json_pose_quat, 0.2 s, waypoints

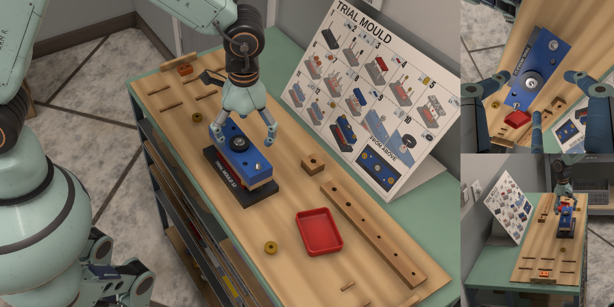R 319 -341 142, 1 0 -100, 93 -36 1, 98, tips 0 -57 146, 49 29 147, -49 28 146. Base. Camera -225 -749 848, 51 42 -75, 62 -79 -2
{"arm": {"position": [0.319, -0.341, 0.142], "rotation": [0.003, 0.824, 0.567, 0.002], "gripper": 0.098, "thumb": [0.000, -0.057, 0.146], "index": [0.049, 0.029, 0.147], "middle": [-0.049, 0.028, 0.146]}, "base": [0.000, 0.000, 0.000]}

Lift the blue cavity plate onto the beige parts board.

{"arm": {"position": [0.319, -0.341, 0.129], "thumb": [0.000, -0.056, 0.146], "index": [0.048, 0.028, 0.147], "middle": [-0.050, 0.028, 0.146]}}
